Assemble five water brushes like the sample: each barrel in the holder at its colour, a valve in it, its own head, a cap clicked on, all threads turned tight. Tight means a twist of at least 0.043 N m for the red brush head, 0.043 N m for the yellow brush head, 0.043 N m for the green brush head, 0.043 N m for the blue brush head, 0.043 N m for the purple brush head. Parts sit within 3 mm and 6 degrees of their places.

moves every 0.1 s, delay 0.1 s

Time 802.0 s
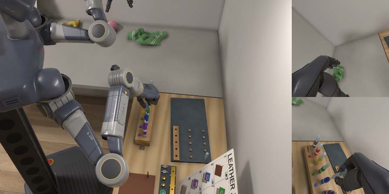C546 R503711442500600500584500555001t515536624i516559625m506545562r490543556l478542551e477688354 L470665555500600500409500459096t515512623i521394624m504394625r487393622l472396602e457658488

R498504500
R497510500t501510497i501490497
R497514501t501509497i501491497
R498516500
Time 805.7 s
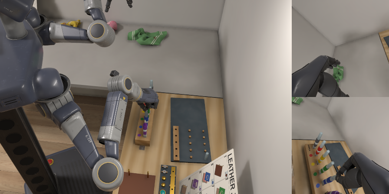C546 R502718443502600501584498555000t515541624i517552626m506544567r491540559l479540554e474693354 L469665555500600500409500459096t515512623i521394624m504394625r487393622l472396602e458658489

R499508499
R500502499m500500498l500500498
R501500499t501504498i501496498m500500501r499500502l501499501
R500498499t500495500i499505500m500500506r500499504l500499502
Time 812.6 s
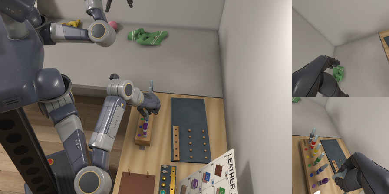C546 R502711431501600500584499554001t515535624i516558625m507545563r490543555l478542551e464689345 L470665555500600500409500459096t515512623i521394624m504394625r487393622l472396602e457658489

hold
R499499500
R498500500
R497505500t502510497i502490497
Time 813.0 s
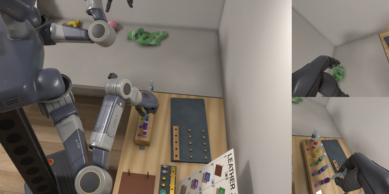C546 R501711431500600500584500554001t515535624i516558625m507545563r490543555l478542551e464689345 L470665555500600500409500459096t515512623i521394624m504394625r487393622l472396602e457658489

R497510500t501509497i501491497
R497513500e494506499
R498515500e493507499
R498515500t501508498e493507500
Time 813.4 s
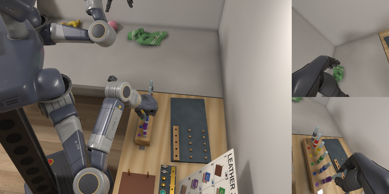C546 R501715431500600500584500554001t515535624i516559625m507545563r490543555l478542551e462691344 L470665555500600500409500459096t515512623i521394624m504394625r487393622l472396602e457658489

R498513501e494508501
R499510500i501492497
R499507500t501507498i501494498
Rt500502499i500498499
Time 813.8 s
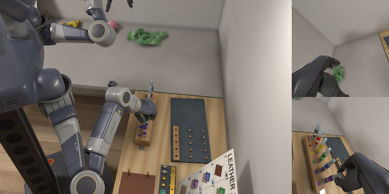C546 R501721431500600500584500555002t515535624i516558625m507545563r490543555l478542551e459695344 L470665555500600500409500459096t515512623i521394624m504394625r487393622l472396602e458658489

Rt500499500i500501500
Rt500498500i500502500
Rt500497500i499503500
Rt500496500i499504500
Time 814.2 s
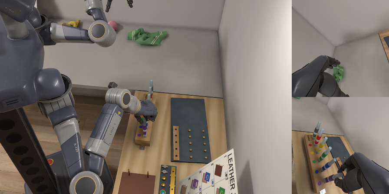C546 R501722431500600500584500554005t515533624i516560625m507545563r490543555l478542551e458695344 L470665555500600500409500459096t515512623i521394624m504394625r487393622l472396602e457658489

Rt500497500m500500501r500499501l500499501
Rm500499505r500498504l500498503
R499499501i500501500m500499504l501497504
R499494501m500499507r500498506l501498506
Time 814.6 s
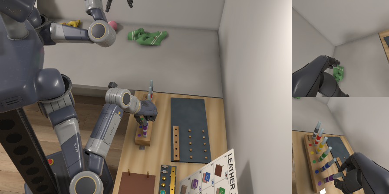C546 R501722431500600500584500554009t515530624i515564625m507544566r490542558l478541552e458695344 L470665555500600500409500459096t515512623i521394624m504394625r487393622l472396602e457658489

R500488501t500504500i500496500m499500508r500499507l501499506
R500485501t500505500r500499506
R500486501499500500500i500495500
R499491501t500504500i500495500m500500501
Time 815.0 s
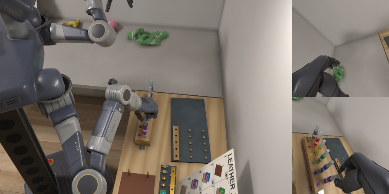C546 R501717431500600500584500554004t515533624i515561626m506543574r490540565l479539559e461693344 L470665555500600500409500459096t515512623i521394624m504394625r487393622l472396602e457658489

Rt500504500i500495500
Rt500504500i501495500
Rt500504500i501494500
R499502500t500504500i501494500
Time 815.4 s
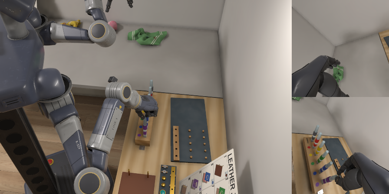C546 R501716431500600499584500554000t515538624i516555626m506543574r490540566l479539559e463691345 L470665555500600500409500459096t515512623i521394624m504394625r487393622l472396602e457658489

R499504500t500504500
R499506500t500501499i500497499
R498507500t501506498i501492498m500500498r500500499l500500499
R497509500500500501500t501509497i502490497m500500497r500500497l501500497
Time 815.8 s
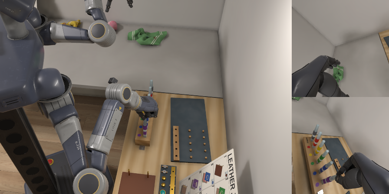C546 R501717431500600500584500554000t515539624i517551625m506543574r490540566l479539559e462693345 L470665555500600500409500459096t515512623i521394624m504394625r487393622l472396602e457658489

R497511500m500500497
R498514499t501510497i501492497m500500497r500500497
R498516499m500500497r500500497l501501498
R497516499
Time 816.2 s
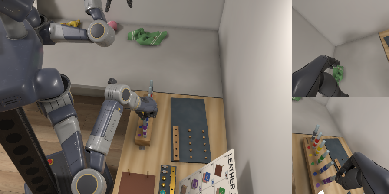C546 R501718431501600501584499554000t515539624i517550625m506543570r490540562l479539556e461694345 L469665555500600500409500459096t515512623i521394624m504394625r487393622l472396602e458658489

Rm500500497r500500497l500500498
Rm500500497r500501497l500500498
hold
R498515498m500500497r500501497l500501498
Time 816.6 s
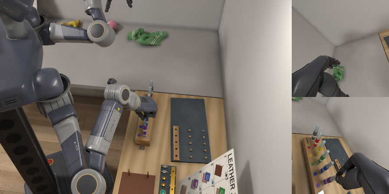C546 R501718432501600501584498554000t514539624i517550625m506544567r490540560l479540554e461694345 L469665555500600500409500459096t515512623i521394624m504394625r487393622l472396602e458658489

R499509498
R499502499m500500498
R500500499t501505499i500497499m500500501r500500501l500500501
R499498500t501496499i499507500m500500506r500500504l500500503e501496498
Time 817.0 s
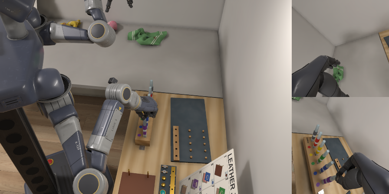C546 R501717431500600500584500554000t514540624i517550625m506544564r490541557l478541552e462693345 L470665555500600500409500459096t515512623i521394624m504394625r487393622l472396602e458658489

R497492500t500490500i498514500m500498508r500499508l501498505e504491499
R498484500m500499507l501499506
R498475499m500500502
R497469496t500497500m500501502r500500502l500500502
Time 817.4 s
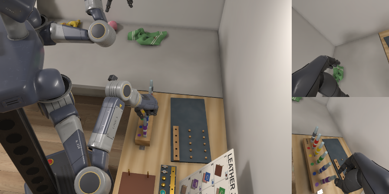C546 R501713431499600500584501554006t514531624i515562625m506542573r490540565l479539558e464690345 L470665555500600500409500459096t515512623i521394624m504394625r487393622l472396602e457658489

R493465487t501490500i500510500l500500501
R489464478t501482500i500518500m500501502
R486467471t500476500i500524500e477488485
R486472469t500474500i500526500e473492485
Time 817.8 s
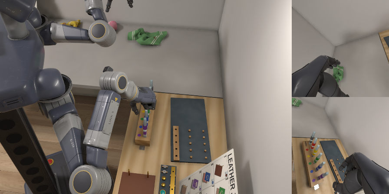C546 R498698424500600500584500554027t515518624i515576625m506543574r490540566l479539559e463683342 L470665555500600500409500459096t515512623i521394624m504394625r487393622l472396602e457658489

R489480475t500474498i500524498
R492486485t500482498i500517498
R496493494
hold
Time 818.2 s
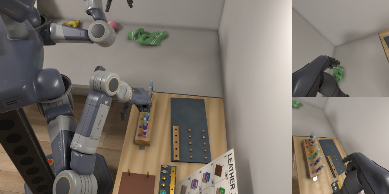C546 R494690415500600500584500554067t515491623i515603624m506544575r490540566l479539559e454681337 L470665555500600500409500459096t515512623i521394624m504394625r487393622l472396602e457658489

R499500500
hold
hold
hold
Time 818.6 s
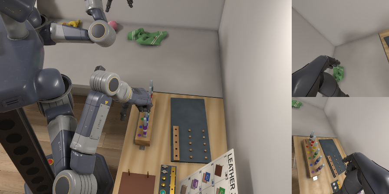C546 R494690414499600500584501554072t515488623i515606624m506544575r490540566l479539559e453681337 L470665555500600500409500459096t515512623i521394624m504394625r487393622l472396602e458658489

hold
hold
hold
hold
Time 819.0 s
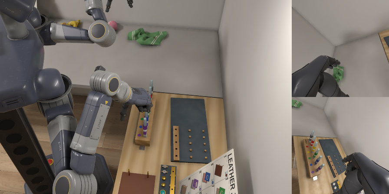C546 R494690414499600500584501554072t515488623i515606624m506544575r490540566l479539559e453681337 L470665555500600500409500459096t515512623i521394624m504394625r487393622l472396602e458658489

hold
hold
hold
hold
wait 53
done
